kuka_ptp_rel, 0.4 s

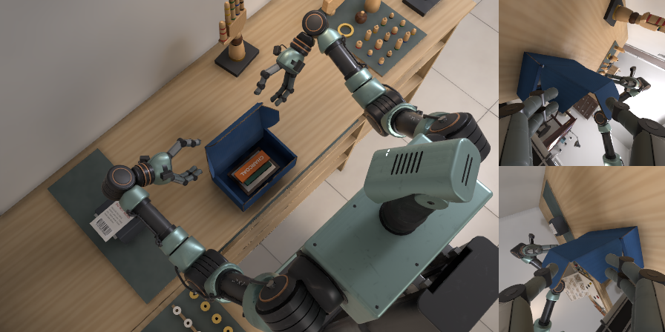R joints 31 17 73 76 -107 120, 546 -172 210, -9 85 -53, -34 -52 -78, 69, tips 0 -44 146, 12 42 147, -12 43 147. L joints 30 10 74 73 -107 126, 540 111 211, -13 -87 -48, 40 -49 77, 70, tips 0 44 146, 12 -43 147, -12 -43 147. Torso joints 781. Base. Camera 66 337 1402, 28 -25 -93, -68 -73 -1

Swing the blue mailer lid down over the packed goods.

R: PTP_REL {A1 -6.05, A2 -1.19, A3 5.48, A4 3.58, A5 3.94, A6 3.30}
R: GRIP(69.8)
L: PTP_REL {A1 -5.24, A2 -2.05, A3 4.80, A4 1.07, A5 3.72, A6 0.74}
L: GRIP(69.7)
